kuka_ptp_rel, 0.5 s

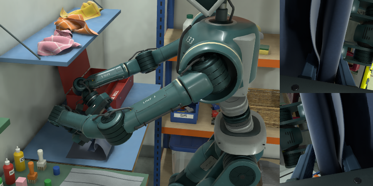R joints 58 9 -69 50 -76 108 -40, 402 -29 39, -75 30 -59, 62 1 -79, 40. L joints 59 21 -76 59 -70 105 -43, 397 97 37, -74 -31 -60, -63 -1 78, 25. Torso joints 385. Base. Camera 58 1268 799, 17 -89 -42, -98 -19 0

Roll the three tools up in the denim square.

R: PTP_REL {A1 2.00, A2 2.06, A3 0.30, A4 4.65, A5 -1.88, A6 -2.27, A7 0.82}
R: GRIP(56.4)
L: GRIP(19.1)
